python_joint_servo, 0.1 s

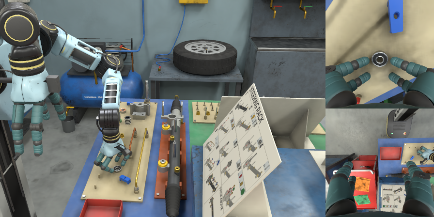R joints 30 121 -5 123 -52 97 116, 308 -362 411, 0 0 -100, 0 100 0, 112, tips 19 -66 131, 19 66 131, -19 66 131, -19 -66 131. L joints 57 22 -96 99 -124 78 -47, 353 21 0, 0 0 -100, -64 -77 0, 37, tips 19 27 112, 19 -27 112, -19 -27 112, -19 26 111. Torso joints 865. Base. Camera 594 -893 757, -5 88 -47, 100 6 0
right.servo_j([0.516, 2.104, -0.081, 2.151, -0.913, 1.689, 2.028])
right.gripper.move(0.112)
right.move_thumb(0.019, -0.066, 0.131)
right.move_index(0.019, 0.066, 0.131)
right.move_middle(-0.019, 0.066, 0.131)
right.move_ring(-0.019, -0.066, 0.131)
left.servo_j([0.989, 0.379, -1.671, 1.730, -2.169, 1.369, -0.823])
left.gripper.move(0.037)
left.move_thumb(0.019, 0.027, 0.112)
left.move_index(0.019, -0.027, 0.112)
left.move_middle(-0.019, -0.027, 0.112)
left.move_ring(-0.019, 0.026, 0.111)
torso.move(0.865)
base.move(0.000, 0.000, 0.000)

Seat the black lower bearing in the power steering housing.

left.servo_j([0.987, 0.377, -1.672, 1.725, -2.170, 1.366, -0.825])
left.gripper.move(0.020)
left.move_thumb(0.019, 0.018, 0.110)
left.move_index(0.019, -0.018, 0.110)
left.move_middle(-0.019, -0.018, 0.110)
left.move_ring(-0.019, 0.017, 0.109)
